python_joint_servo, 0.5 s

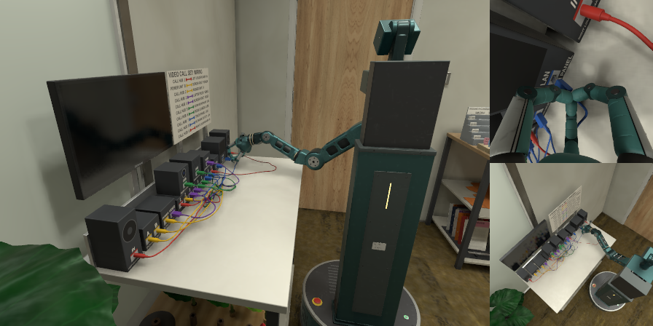R joints -74 42 72 21 -37 163, 226 689 31, 2 63 -78, -7 -77 -63, 1, tips 0 -6 134, 8 5 137, -9 5 137. Torso joints 487. Base. Camera -1127 286 535, 91 22 -35, 23 -97 -1
arm.servo_j([-1.296, 0.730, 1.262, 0.360, -0.646, 2.837])
arm.gripper.move(0.001)
arm.move_thumb(0.000, -0.006, 0.134)
arm.move_index(0.008, 0.005, 0.137)
arm.move_middle(-0.009, 0.005, 0.137)
torso.move(0.487)
base.move(0.000, 0.000, 0.000)

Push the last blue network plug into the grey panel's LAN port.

arm.servo_j([-1.302, 0.750, 1.214, 0.364, -0.620, 2.828])
arm.gripper.move(0.000)
arm.move_thumb(0.000, 0.003, 0.128)
arm.move_index(-0.010, -0.005, 0.121)
arm.move_middle(0.009, -0.005, 0.120)
